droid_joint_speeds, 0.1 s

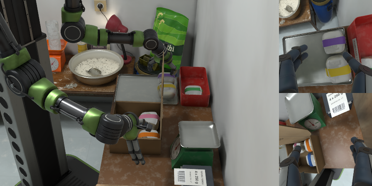R joints -6 19 66 63 -89 63, 582 -7 187, 17 44 -88, 40 -85 -35, 126, tips 0 -75 146, 12 74 147, -12 74 147. L joints 43 -13 97 -8 -47 152, 295 517 112, -28 31 -91, 91 38 -15, 92, tips 0 55 145, 12 -55 147, -12 -54 147. Torso joints 829. Base. Camera 1142 -751 1098, -49 63 -60, 79 61 0

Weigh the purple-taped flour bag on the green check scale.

[0.00, 0.00, 0.01, 0.00, 0.00, 0.00, 0.00, 0.000, 0.000, 0.000, 0.000, 0.000, 0.000, 0.000, 0.000, 0.000, 0.05, 0.05, -0.26, 0.08, 0.42, 0.00, 0.27, 0.000, 0.000, 0.000, 0.000, 0.000, 0.000, 0.000, 0.000, 0.000, 0.000, 0.000, 0.000, 0.00]
